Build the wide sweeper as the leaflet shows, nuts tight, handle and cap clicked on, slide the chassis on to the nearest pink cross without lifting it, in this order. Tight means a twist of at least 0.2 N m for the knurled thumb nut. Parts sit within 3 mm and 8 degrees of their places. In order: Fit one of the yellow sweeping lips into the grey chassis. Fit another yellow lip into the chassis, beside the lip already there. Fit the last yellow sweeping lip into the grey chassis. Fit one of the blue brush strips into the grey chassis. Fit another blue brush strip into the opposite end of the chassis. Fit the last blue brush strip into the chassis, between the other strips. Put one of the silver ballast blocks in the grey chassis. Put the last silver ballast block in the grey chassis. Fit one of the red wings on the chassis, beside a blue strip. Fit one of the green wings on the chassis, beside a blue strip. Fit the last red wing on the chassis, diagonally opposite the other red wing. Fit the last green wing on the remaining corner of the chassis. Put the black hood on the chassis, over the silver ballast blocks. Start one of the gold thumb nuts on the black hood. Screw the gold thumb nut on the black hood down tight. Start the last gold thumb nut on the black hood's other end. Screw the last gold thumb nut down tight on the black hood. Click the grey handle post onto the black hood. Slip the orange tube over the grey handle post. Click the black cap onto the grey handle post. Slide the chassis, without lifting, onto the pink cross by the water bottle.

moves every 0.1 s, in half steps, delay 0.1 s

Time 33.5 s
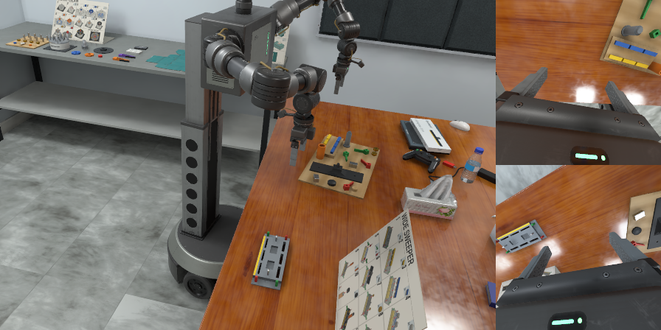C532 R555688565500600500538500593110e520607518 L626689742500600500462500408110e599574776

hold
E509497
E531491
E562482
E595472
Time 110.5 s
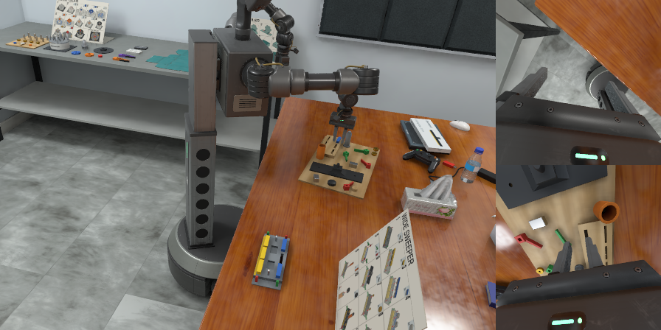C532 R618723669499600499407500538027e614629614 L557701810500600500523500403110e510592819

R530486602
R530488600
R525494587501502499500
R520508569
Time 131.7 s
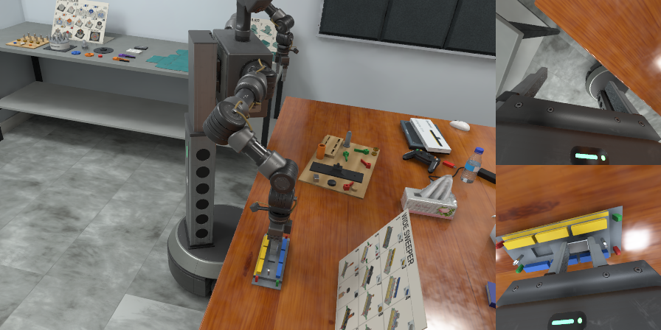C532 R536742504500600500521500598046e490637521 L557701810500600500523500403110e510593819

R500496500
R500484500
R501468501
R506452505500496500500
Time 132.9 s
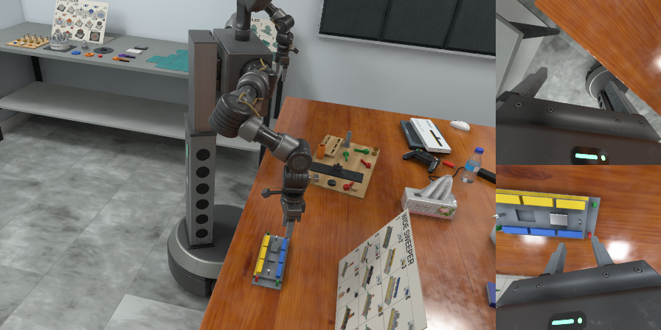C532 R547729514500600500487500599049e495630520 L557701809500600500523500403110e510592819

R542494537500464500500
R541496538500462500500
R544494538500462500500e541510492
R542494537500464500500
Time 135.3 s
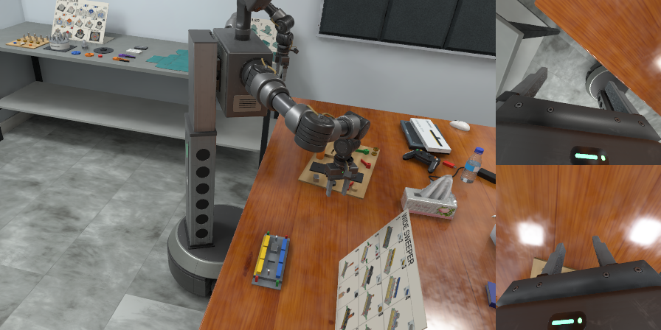C532 R597726566500600500403500475052e558641525 L557701810500600500523500403110e510592819

R506502555500464500500
R502504557500464500500e546498524
R497504555500462500500e548490528
R495502555500462500500e548484528
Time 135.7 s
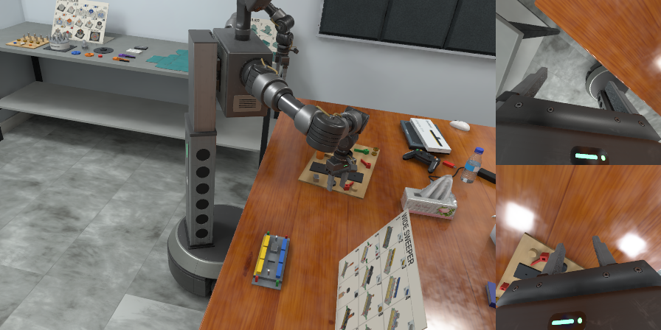C532 R598727578500600500414500450052e568643530 L557701810500600500523500403110e510592819

R492504555501464501500e546482530
R492504555501464501500e548484534
R489504556500462500500e551482540
R485506554500462500500e551484542
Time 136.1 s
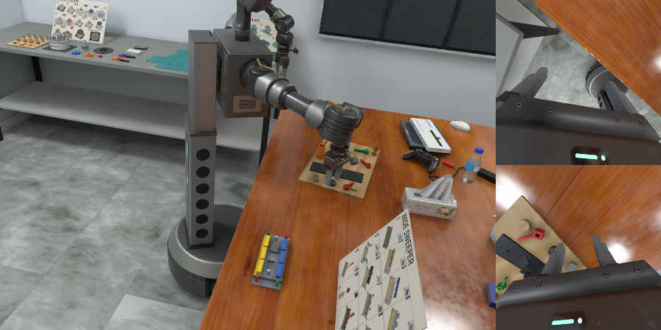C532 R597728590500600500431500427052e579639537 L557701810500600500523500403110e510592819

R485506554500462500500e548492545
R482508551500464500500e545500543
R479506552501464501500
R478506553501462501500
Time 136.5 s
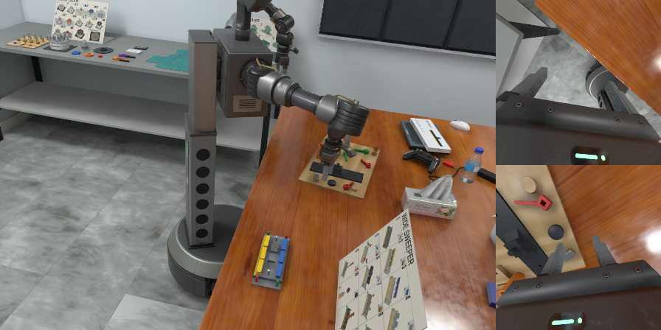C532 R593729603500600500457500410052e591638549 L557701810500600500523500403110e510592819

R477508550500464500500e546494559
R479508546500468500500e541492558
R483508539501472499500e533496547
R487514526500482500500e522510529
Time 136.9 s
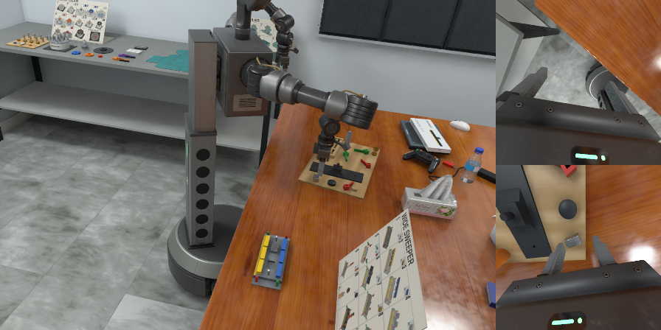C532 R589731613500600500479500402052e599637559 L557701810500600500523500403110e510592819

R493518513500490500500e509516517 Le497504500
hold
R499506499
hold
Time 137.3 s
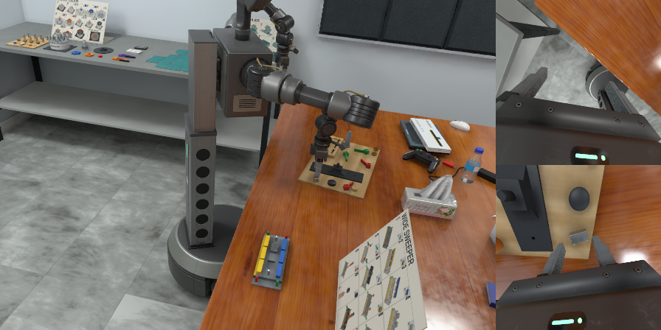C532 R587734616500600500489500401052e602639564 L557702810500600500523500403110e510593819

R499500501
hold
R500502500
R501506499500496500500
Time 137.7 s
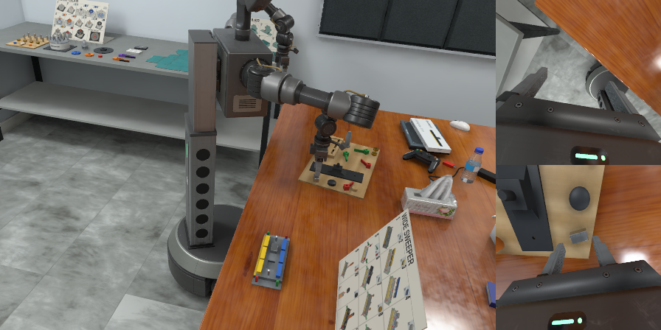C532 R587734616500600500489500401052e602639564 L557701810500600500523500403110e510593819

R501514499500490500500
R501522499500490500500
R500530497500490500500
R501530496
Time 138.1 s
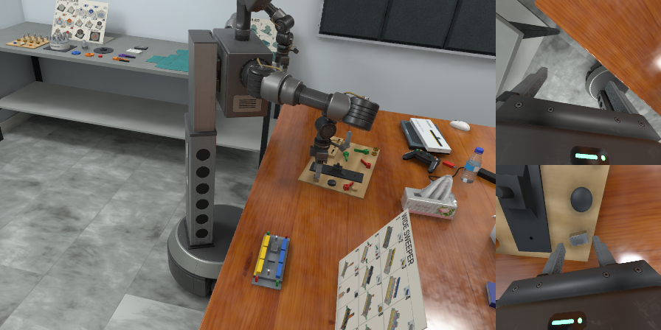C532 R588737616500600500495500400052e601643563 L557701810500600500523500403110e510593819

R500526497
R500516500
hold
hold
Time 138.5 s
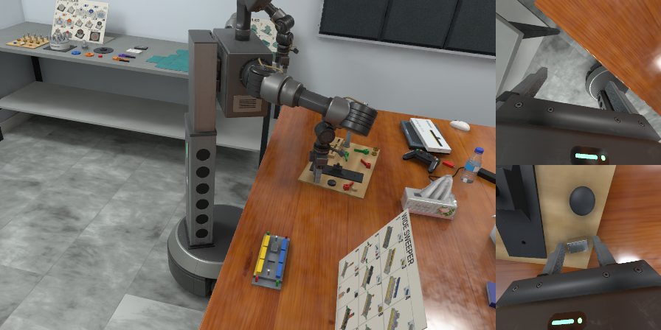C532 R588742616500600500497500400052e601646563 L557701810500600500523500403110e510593819

R500498500500500500460
R500498500500500500460
R500500500500500500460
R500500500500500500464
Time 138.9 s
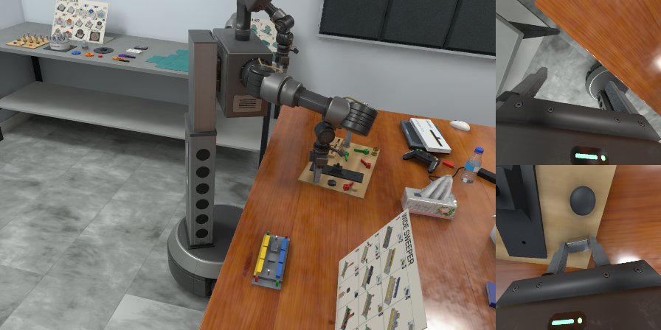C532 R588742616500600500497500400036e601646563 L557701810500600500523500403110e510593819

hold
hold
R501486496
R505470489
R516466466
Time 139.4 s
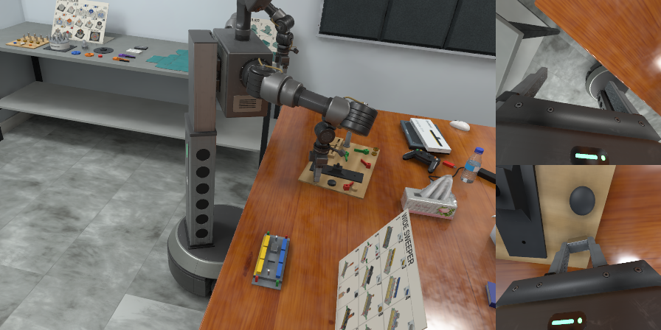C532 R588740615500600500497500400035e600643562 L557701810500600500523500403110e510593819

R525470438500502500500
R527478416500504500500
R521482402500504500500e419480408
R504484394500504500500e407482407
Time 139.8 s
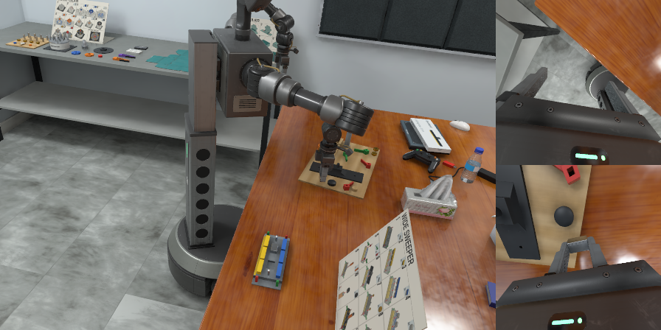C532 R593734601500600500495500400035e586639544 L557701810500600500523500403110e510593819

R486486396500504500500
R469488399500504500500
R459488401500504500500
R452490402499504499500
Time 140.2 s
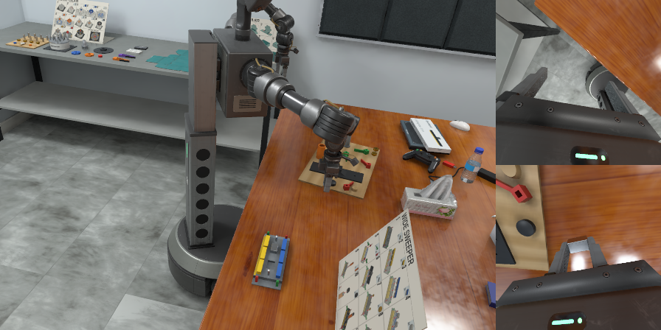C532 R590732581500600501492501400035e569638530 L557701810500600500523500403110e510593819

R449492405499504499500
R445494407499504501500
R442494410499504501500
R442496410500504500500e381494481
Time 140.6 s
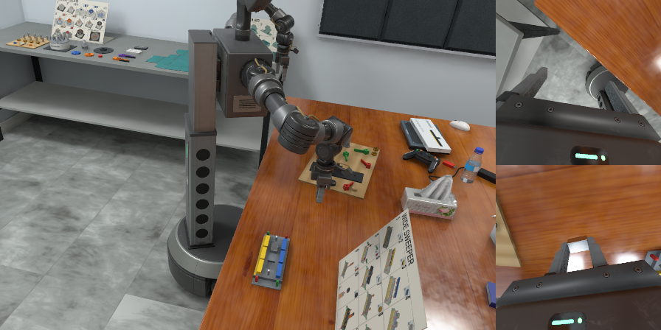C532 R579730561500600500489501401035e541640519 L557701810500600500523500403110e510593819

R442498410500504500500e392474489
R441496406e404460497 Le500500500
R443496408497504500500
R442500407
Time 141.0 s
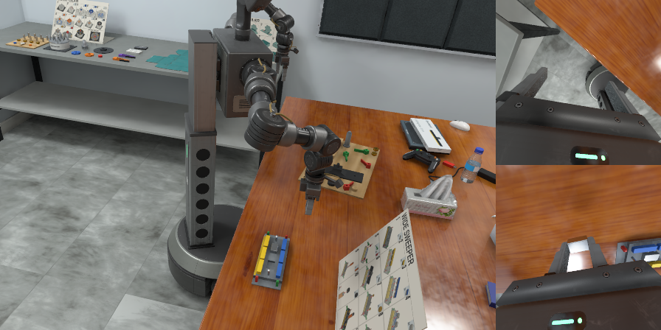C532 R567729541500600501487501401035e517636516 L557701809500600500523500403110e510593819

R443502408499504499500
R443502408500504500500
R443502408500504500500e445490512
R442504410500504500500e454494511
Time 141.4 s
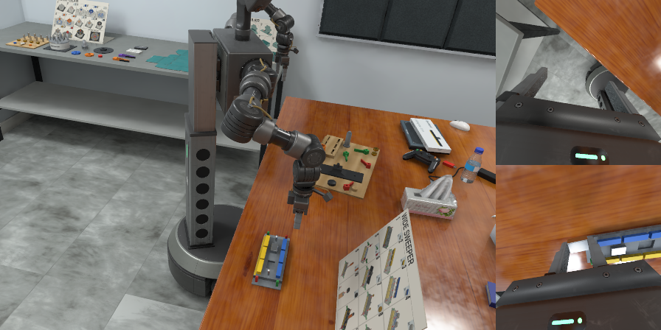C532 R553730518500600500484500401035e498632519 L557701810500600500523500403110e510593819

R444504411499504499500e462498511
R443506408497504500500
R444510411499504501500
R448516421
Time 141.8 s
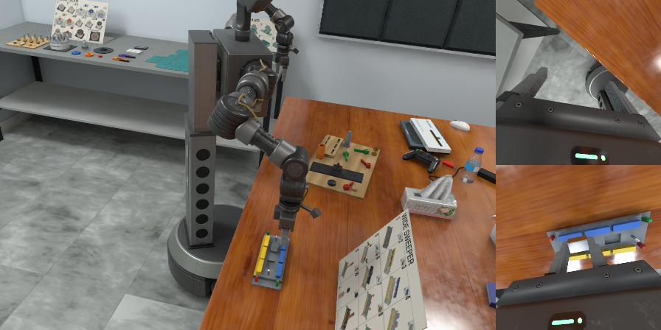C532 R540731499500600500481500402035e492631521 L557701810500600500523500403110e509593819

R457522432500502500500
R475528457499502499500
R488530481
R497518494e501516499
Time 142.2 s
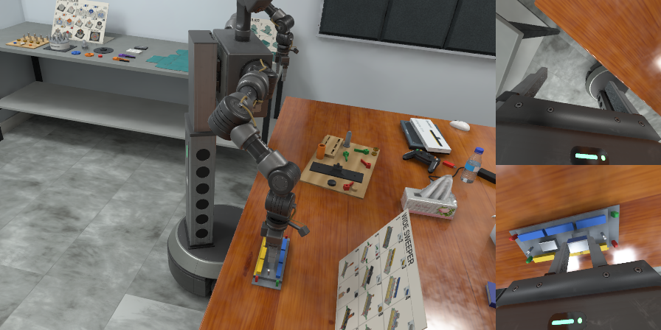C532 R533736487500600501479501402035e493632520 L557701809500600500523500403110e509593819

hold
hold
hold
hold
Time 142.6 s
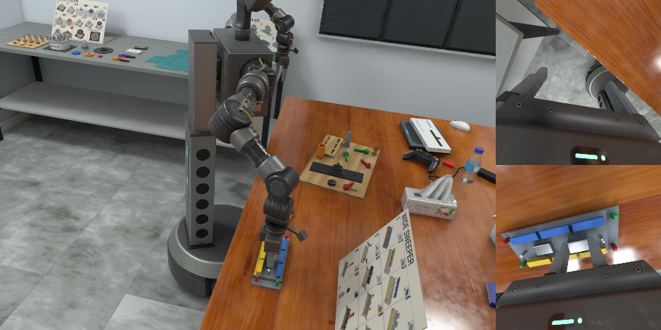C532 R533738486500600500479500402035e494634520 L557701810500600500523500403110e510593819

hold
R500506500
R499510501500502500500
R501512501
R500510500
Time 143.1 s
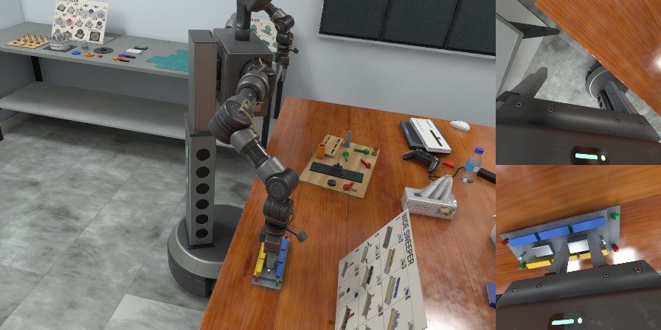C532 R532740486500600500478500402035e494635520 L557701810500600500523500403110e510593819

R500510500
R499512501
hold
R500502500
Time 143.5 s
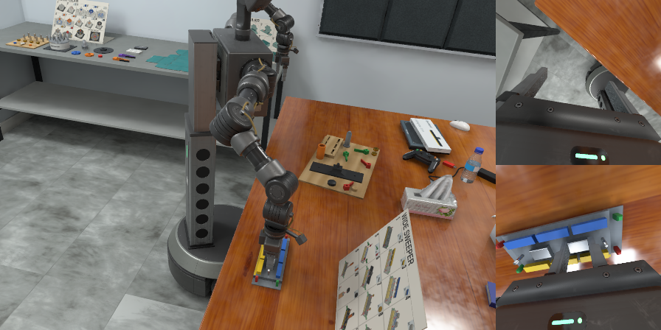C532 R532742486500600500479500402035e495637520 L557701810500600500523500403110e510593819

hold
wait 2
R500500500500500500511
hold
hold
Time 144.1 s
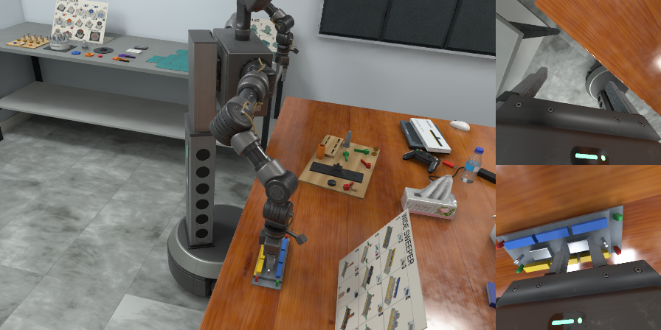C532 R532742486500600500479500402047e495637520 L557701810500600500523500403110e510593819

hold
R501496501
R500484500
R501468501
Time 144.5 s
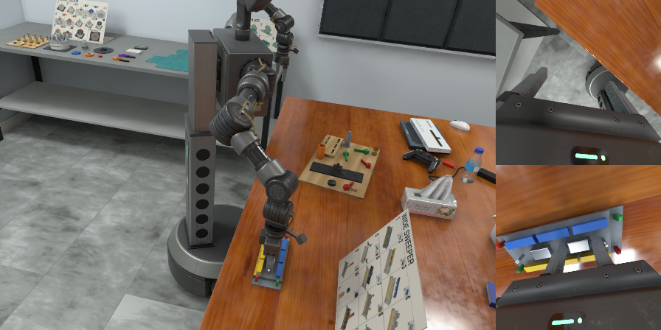C532 R533741486500600500478500402046e494636520 L557701810500600500523500403110e510593819

R509452511500502500500
R518444525500506500497e486478506
R537458546501514501500
R556474566501520501500
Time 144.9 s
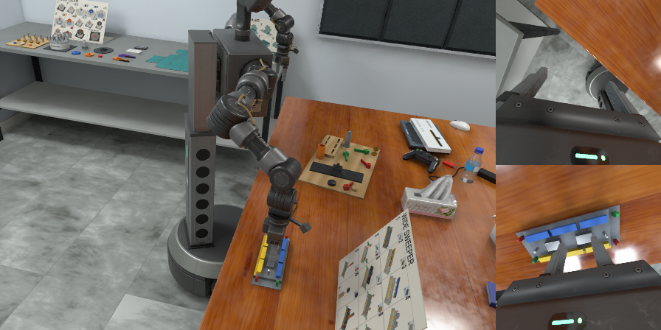C532 R537730492500600500473500404043e492631521 L557701810500600500523500403110e509593819

R567484577500524500500
R572490581500526500496e525512491
R570490583501526501500
R572490581501524501500e556496487
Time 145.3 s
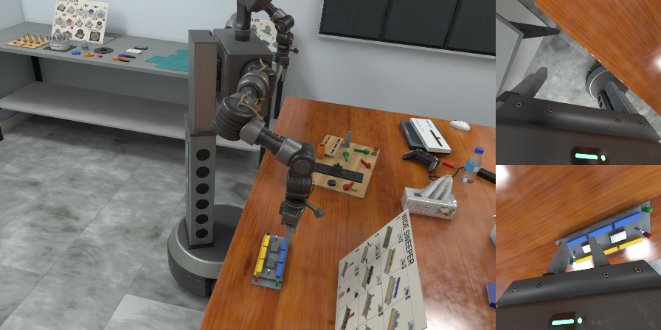C532 R550728507500600499458500409039e495632520 L557701810500600500523500403110e510593819

R570494583500524500500e563494488
R570494586501526499497e569500491
R570494583501526499500e578506493
R570496583501526501500e586500493
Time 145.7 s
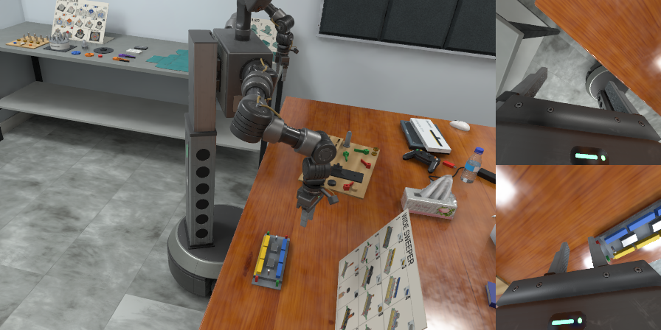C532 R567726527500600499440500420036e513632517 L557701810500600500523500403110e510593819

R572496584500526500500e596506500
R570500583500524500500
R570500583501524499500
R570500583501526499500
